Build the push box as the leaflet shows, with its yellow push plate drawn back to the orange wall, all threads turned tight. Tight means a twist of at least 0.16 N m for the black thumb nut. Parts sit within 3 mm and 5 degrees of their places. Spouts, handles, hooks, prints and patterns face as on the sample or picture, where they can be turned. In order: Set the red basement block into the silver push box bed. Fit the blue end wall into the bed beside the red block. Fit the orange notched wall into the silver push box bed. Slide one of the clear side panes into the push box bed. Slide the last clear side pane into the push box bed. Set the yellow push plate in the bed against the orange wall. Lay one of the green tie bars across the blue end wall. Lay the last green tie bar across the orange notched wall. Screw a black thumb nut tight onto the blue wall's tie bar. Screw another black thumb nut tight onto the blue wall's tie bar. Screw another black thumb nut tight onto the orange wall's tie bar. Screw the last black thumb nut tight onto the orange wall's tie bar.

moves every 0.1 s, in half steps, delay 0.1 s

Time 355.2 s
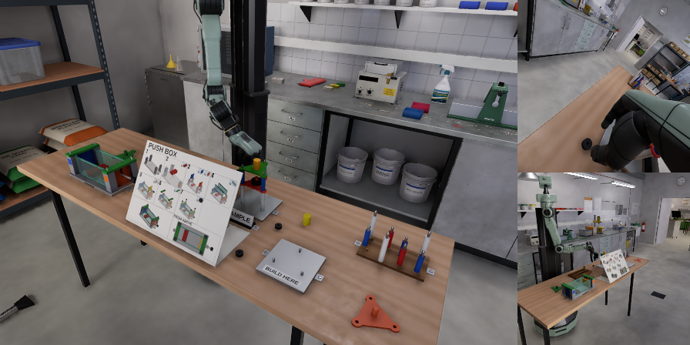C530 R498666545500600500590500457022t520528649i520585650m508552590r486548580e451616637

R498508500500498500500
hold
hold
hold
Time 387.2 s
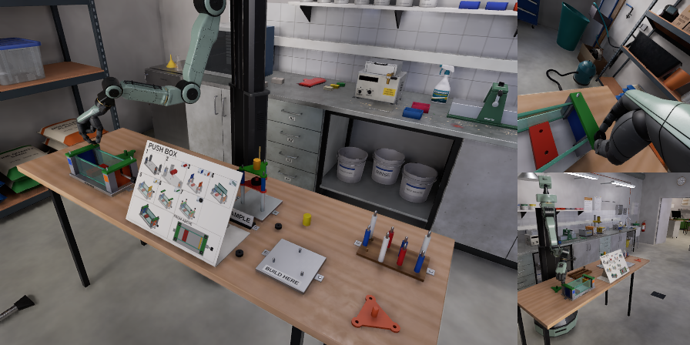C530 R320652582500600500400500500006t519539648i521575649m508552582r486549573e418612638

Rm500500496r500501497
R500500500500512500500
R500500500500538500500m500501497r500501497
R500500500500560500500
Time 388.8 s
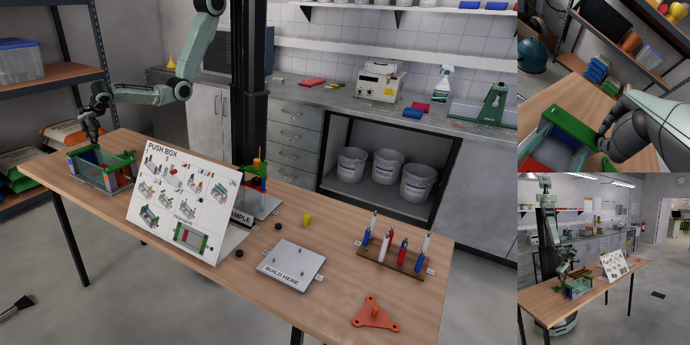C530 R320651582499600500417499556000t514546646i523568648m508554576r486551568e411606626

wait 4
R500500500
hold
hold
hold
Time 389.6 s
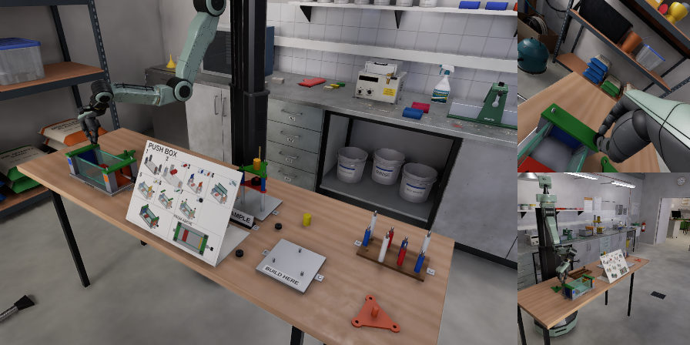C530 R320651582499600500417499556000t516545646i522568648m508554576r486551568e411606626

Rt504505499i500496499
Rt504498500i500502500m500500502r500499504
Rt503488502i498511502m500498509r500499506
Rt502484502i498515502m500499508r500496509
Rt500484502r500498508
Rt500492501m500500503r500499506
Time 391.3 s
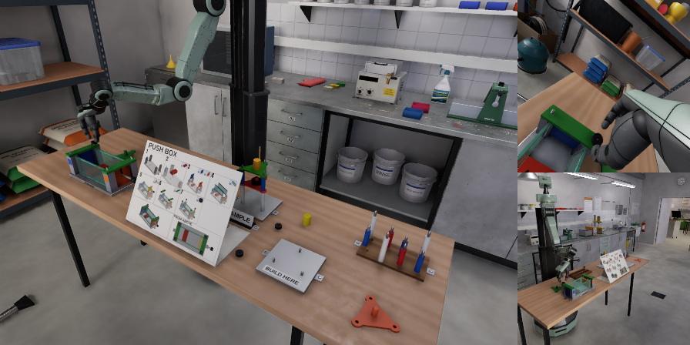C530 R321648582500600500417500556021t519528648i520584650m508552590r486548580e411606626

R586472496500474498500
R604486494500468500500
R610502494500466500500
R610510494500466498500
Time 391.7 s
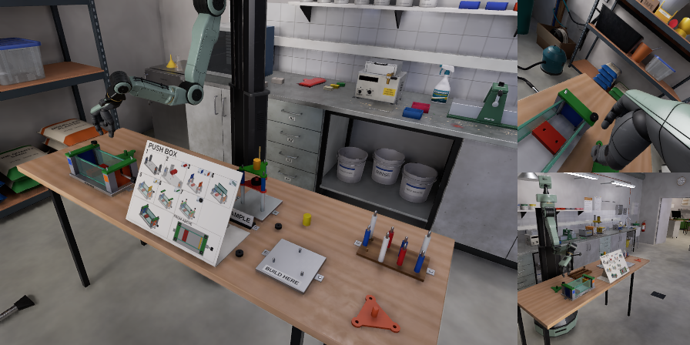C530 R343643581499600500406499534021t519528648i520585650m508552590r486548580e427614636

R608512492500466498500
R608514492500466498500
R610514494500464498500
R610512494500464498500
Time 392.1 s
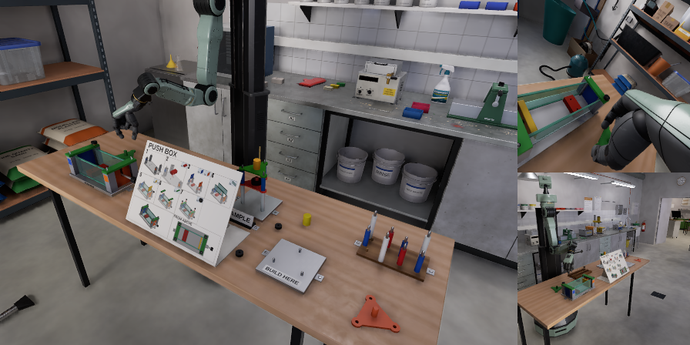C530 R367646579499600500400499509021t519528648i520585650m508552590r486548580e441618650

R610512494500466498500
R610514492500466498500
R610514492500466496500
R610512492500466496500
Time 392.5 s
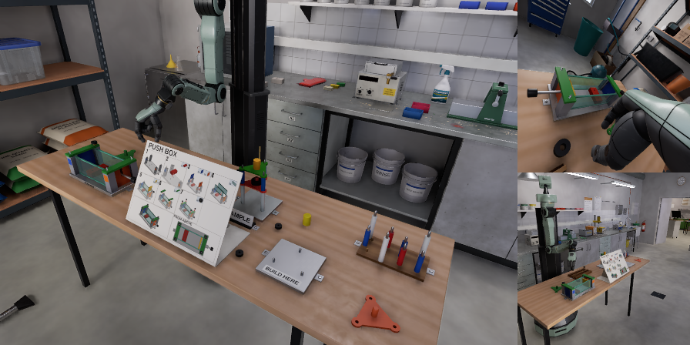C530 R391648578499600501401500483021t519528648i520585650m508552590r486548580e448618664

R610512492498464498500
R610514492498464498500
R610514494500466496500
R610512492500466496500
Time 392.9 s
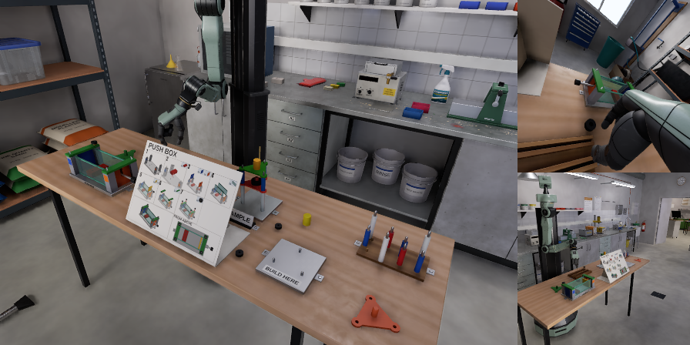C530 R415651576499600500409499458021t519528648i520585650m508552590r486548580e448617675

R610512492500464496500
R610514492500464496500
R610514494500466498500
R610512494500466498500
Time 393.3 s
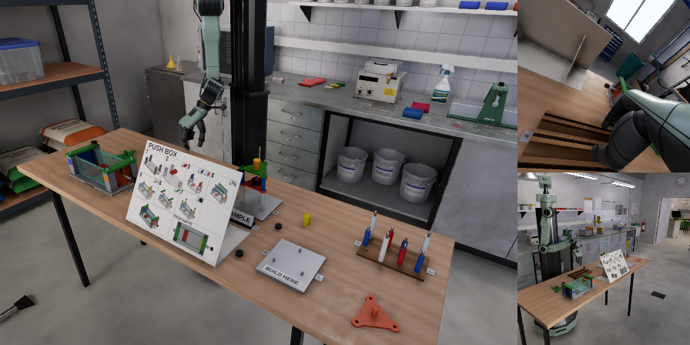C530 R440653575499600500424499435021t519528648i520585650m508552590r486548580e442616679

R610512492500464496500
R610512492500464496500
R608514492500466496500
R606518492500468496500
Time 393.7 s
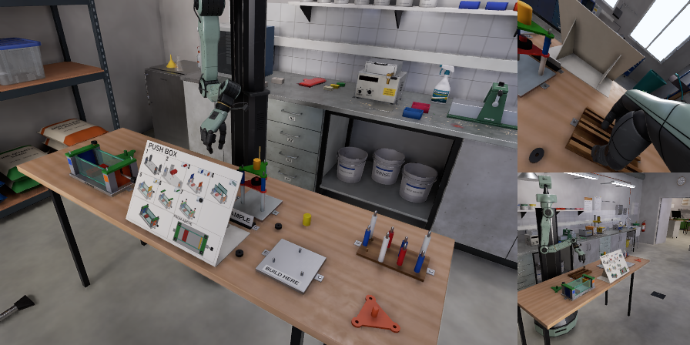C530 R464656573500600500443500418021t519528648i520585650m508552590r486548580e438617675

R598524492500470496500
R584536494500474498500
R562544496500480498500
R534544498500488496500
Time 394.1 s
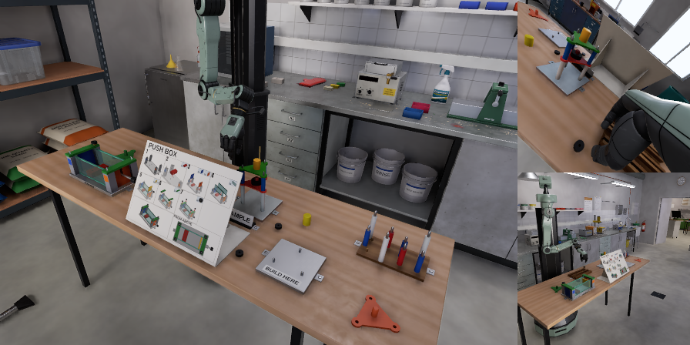C530 R482663572500600500460500408021t519528648i520585650m508552590r486548580e439617670

R512536500
R500520502
hold
R500500500500500500500
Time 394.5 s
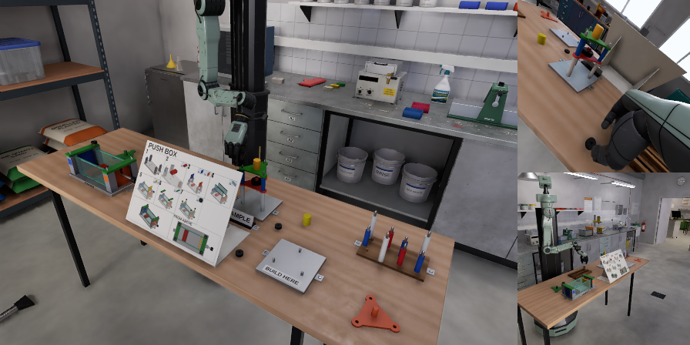C530 R483668572501600500462500408021t519528648i520585650m508552590r486548580e438617670

hold
hold
hold
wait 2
R500520500
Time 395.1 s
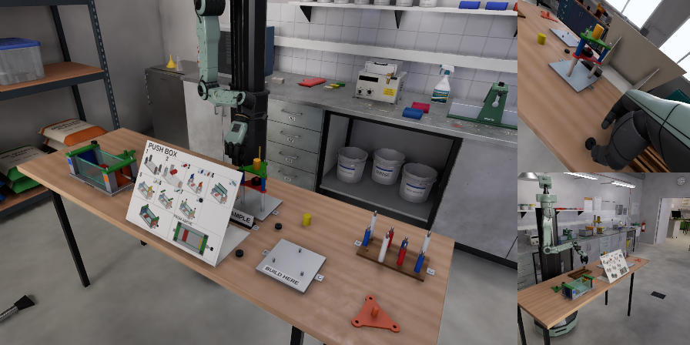C530 R483668572501600500462500408021t519528648i520585650m508552590r486548580e438617670

R498538500
R498546500500502502500
R498544500
R500536500
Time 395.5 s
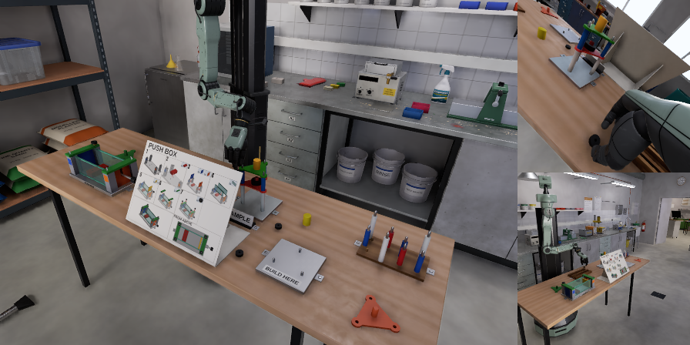C530 R483676572500600500461500408021t519528648i520585650m508552590r486548580e439617670

R500524500
R500510500
hold
hold
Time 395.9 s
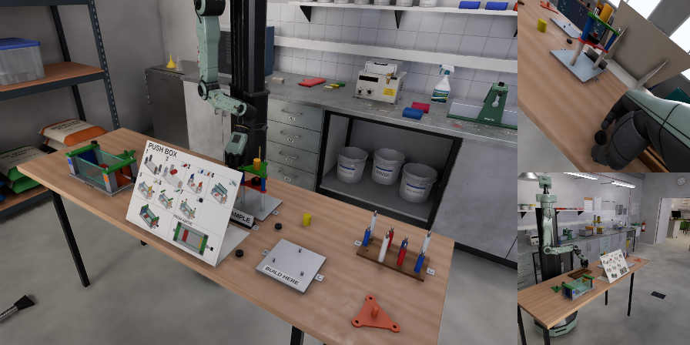C530 R483680572500600500461500408021t519528648i520585650m508552590r486548580e439617670

Rt500503500i500497500
Rt500506500i501493500
Rt500509500i501490500
Rt500501500i500499500
Rt500504499i500496499m500500498r500500498
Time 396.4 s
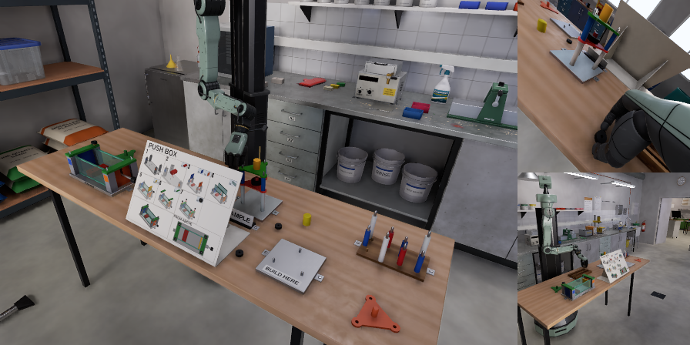C530 R483680572500600500461500408013t519533648i521578650m508552590r486548580e439617670

Rt500501500m500500499r500500499
R500502500t501505499i501493499m500500498r500500498
Rt501507498i501492498m500500496r500500496
hold
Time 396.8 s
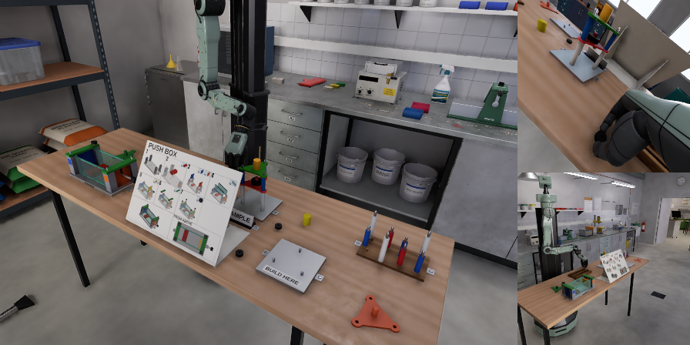C530 R483680572500600500461500408010t519535648i521576650m508552589r486548579e439617670

Rt501507498m500500496r500500497
Rm500500496r500500497
Rm500500496r500501497
Rm500500496r500501497
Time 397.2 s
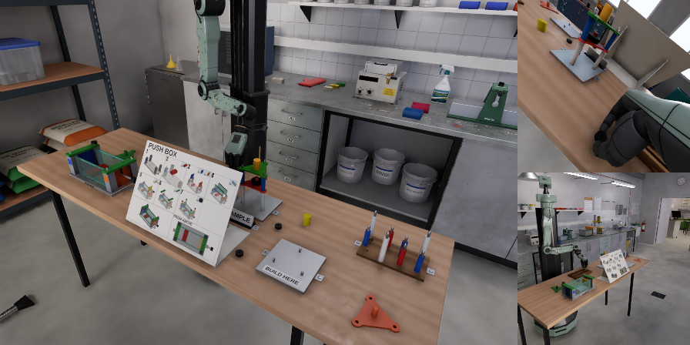C530 R483680572500600500461500408009t520536648i521575649m508553583r486548574e439617670

R500492500m500500496r500501497
R498480502
R492462502t501507499m500501497r500501497
R482442498500498500500
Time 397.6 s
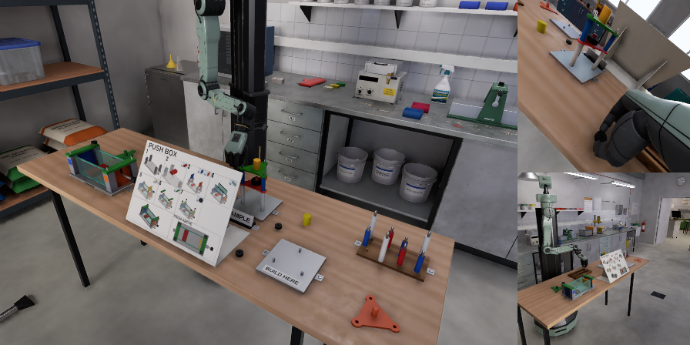C530 R482677572500600500461500408009t520536648i521575649m508553578r486550570e438617671

R458438496500496500500
R426448494500496500500m500501499r500501499
R410460494500496500500
R410468494500496500500
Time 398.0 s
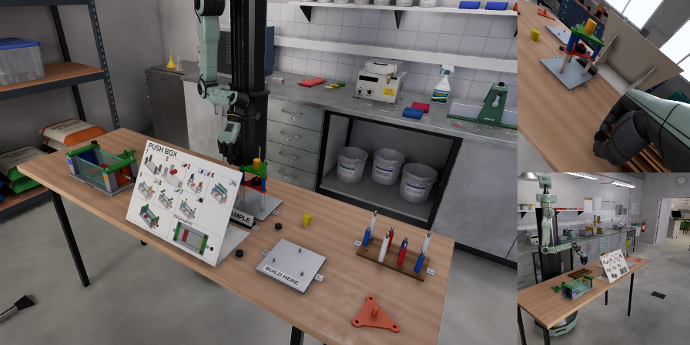C530 R470665571501600500464501407010t520536648i521575649m508554576r486551568e438616678

R414474494498496502500
R418476492498494502500
R422478492
R422478494500496502500
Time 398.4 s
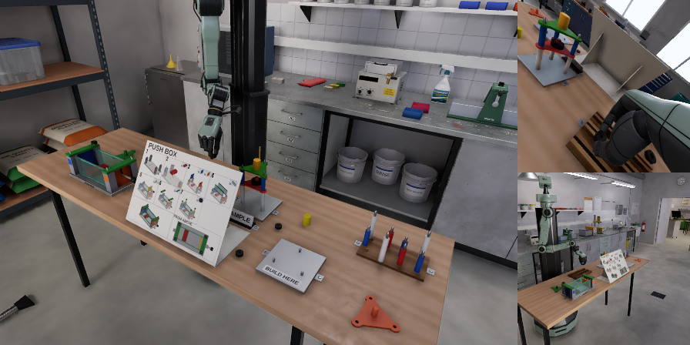C530 R453660570501600500467500406010t520536648i521575649m508555576r486551567e442615683

R420478494500496502500
R420478494500496502500
R420478494500496502500
R416478492500496502500
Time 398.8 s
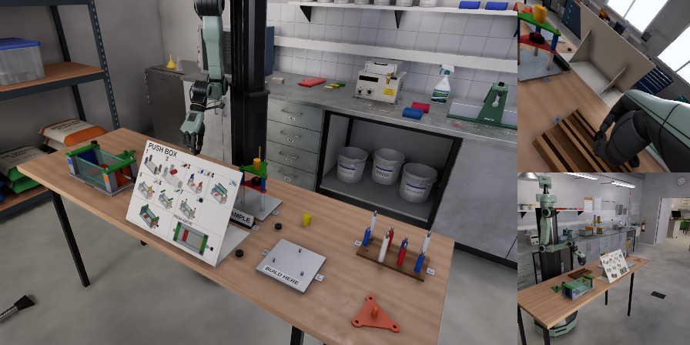C530 R434654568501600500471500404010t520536648i521575649m508555576r486551567e451616681

R412476492500496502500
R406474492500494500500
R404474494500494500500
R400472492500496502500
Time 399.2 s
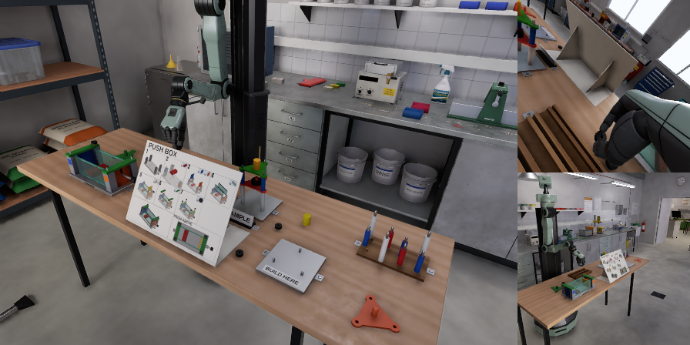C530 R413649567501600500475500403010t520536648i521575649m508555576r486551567e452618669

R398470492502494502500
R398472492502494502500
R398472492500494502500
R398470492
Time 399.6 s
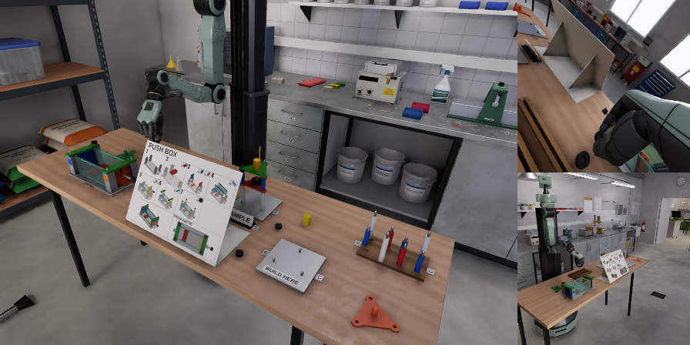C530 R393643565501600500479500402010t520536648i521575649m508555576r486551567e445618657

R398470492500496500500
R398472492502494500500
R398472492502494502500
R398470492500494502500
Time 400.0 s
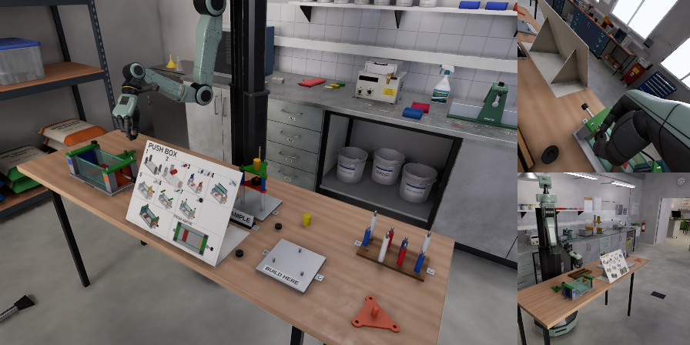C530 R368636563501600500484500401010t520536648i521575649m508555576r486551567e425614642

R398470492500494502500
R398470492500494502500
R398472492500496500500
R398472492500496500500
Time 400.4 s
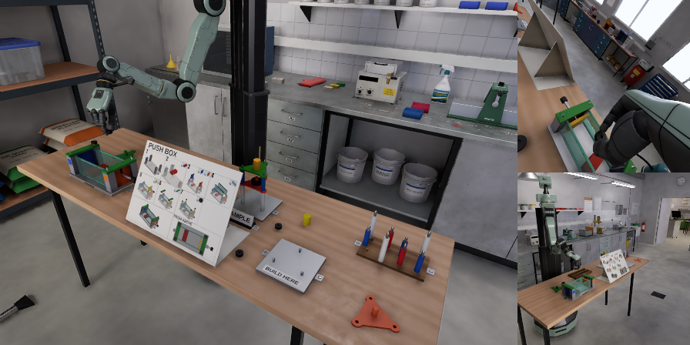C530 R345629561501600500489500401010t520536648i521575649m508555576r486551567e406606634

R398470492500494502500
R400470492498494502500
R402472492498496502500
R406472494500496502500
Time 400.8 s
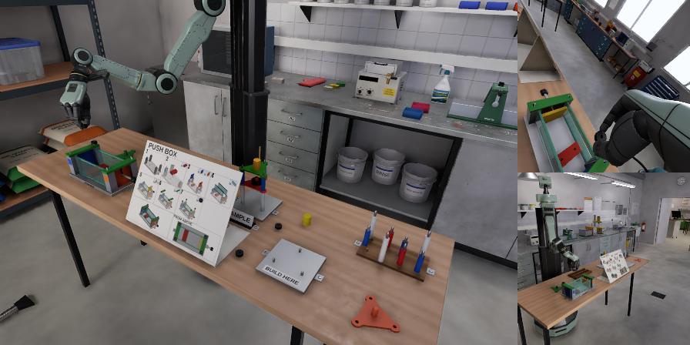C530 R322623560501600500493500400010t520536648i521575649m508555576r486551567e387593628

R420476494500496502500
R444482496
R468490496500498502500
R488496498
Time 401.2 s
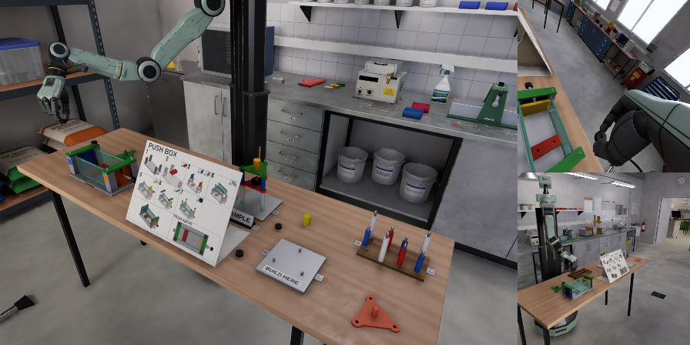C530 R306619559501600500496500400010t520536648i521575649m508555576r486551567e376582625

hold
hold
hold
R500504500
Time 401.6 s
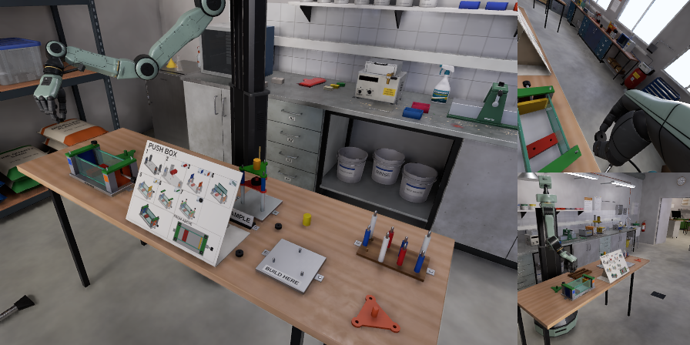C530 R305618559500600500496500400010t520536648i521575649m508555576r486551567e376582625

R500514500e500516500
R500530500e500534500
R500544500e502544500
R500552498e502544502
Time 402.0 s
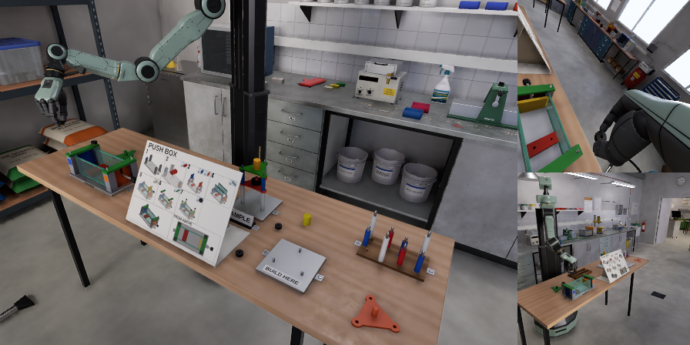C530 R305623559500600500496500400010t520536648i521575649m508555576r486551567e376588625

R500550500e502544502
R500542500e502544500
R500538500e500542500
R500532500e500540500
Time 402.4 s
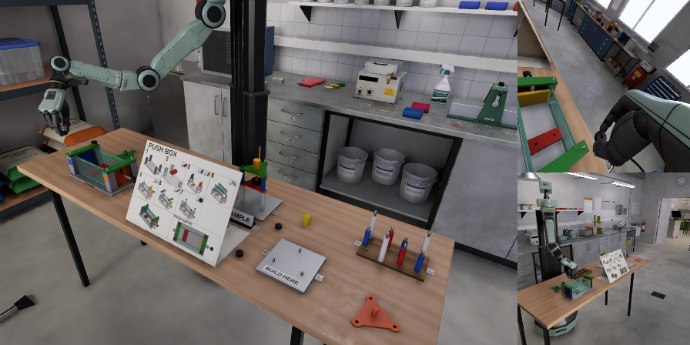C530 R305633558500600500496500400010t520536648i521575649m508555576r486551567e376595625

R500518500e498528500
Rt502508498i501494499
hold
hold
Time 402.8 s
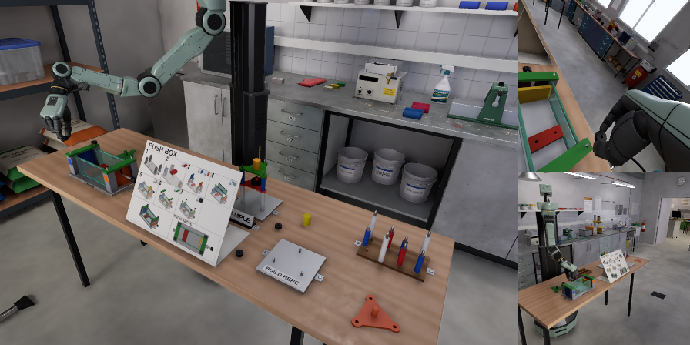C530 R305638558500600500496500400010t520536648i521575649m508555576r486551567e376601625

hold
Ri501492498
R500512498
R500522498
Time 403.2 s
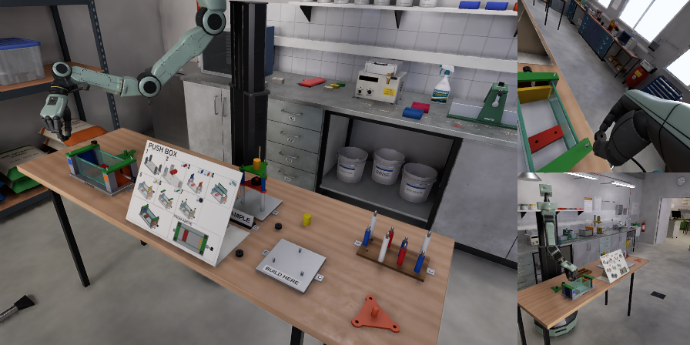C530 R305638558500600500496500400009t520536648i521575650m508555576r486551567e376601625

R500532500
R500538500
R500534500
R500522500
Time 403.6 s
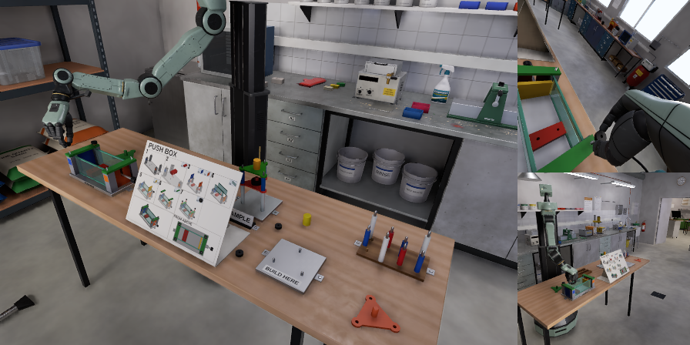C530 R305645558501600500496500400009t520536648i521575650m508555576r486551567e377602626

R502512500
hold
R500500500500500502500
hold
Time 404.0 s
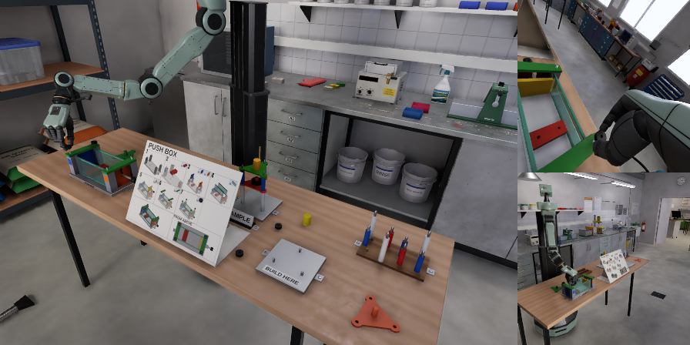C530 R305648558500600500496500400009t520536648i521575650m508555576r486551567e378603626

hold
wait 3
R500502500498500500500
R500506500496500500500
R500510502
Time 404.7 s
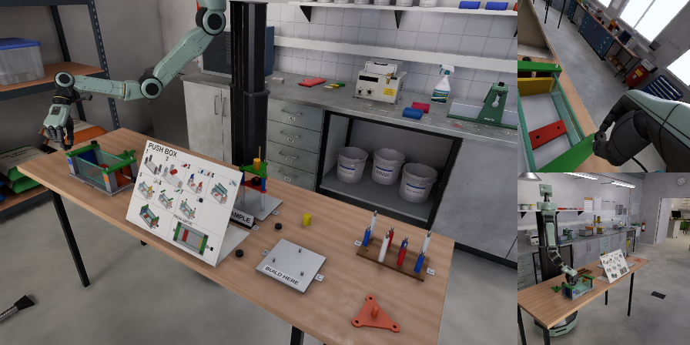C530 R305648558500600499496499400009t520536648i521575650m508555576r486551567e378603626

R500510502
R500508500
R500506500
R500506500
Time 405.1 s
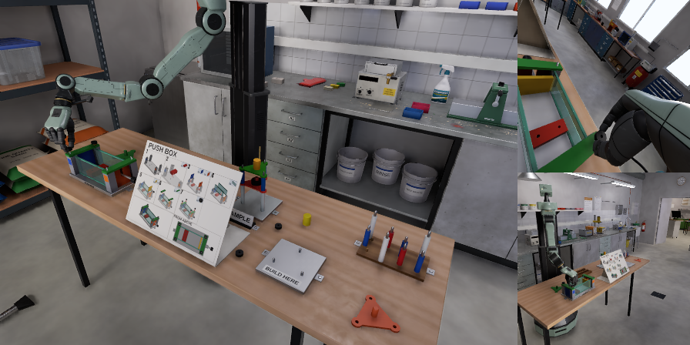C530 R305650558500600499496499400009t520536648i521575650m508555576r486551567e378604627

R500508500
R500508500
R500508500
R500508500
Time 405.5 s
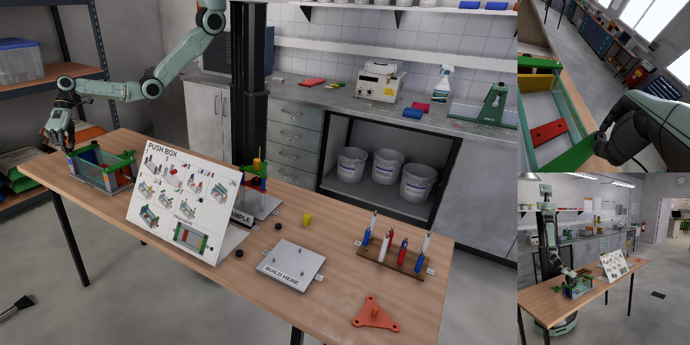C530 R305652558500600499496499400009t520536648i521575650m508555576r486551567e378604627

hold
hold
Rt500508498i501492498
hold
Rt500505499i501495499
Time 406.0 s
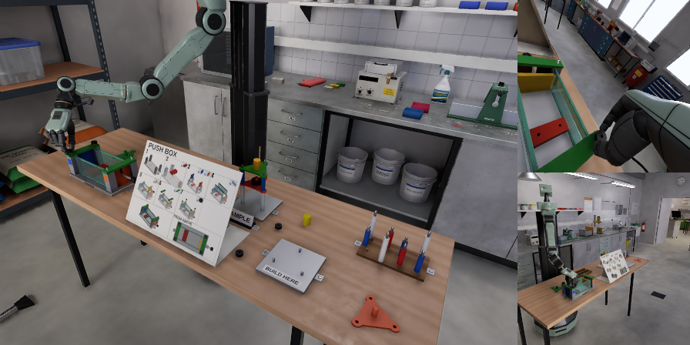C530 R305652558500600499496499400009t520536648i521575650m508555576r486551567e378604627

R500500500t500501500i500499500
R500498500t501499500i500501500
hold
R500498504t501499500i500501500
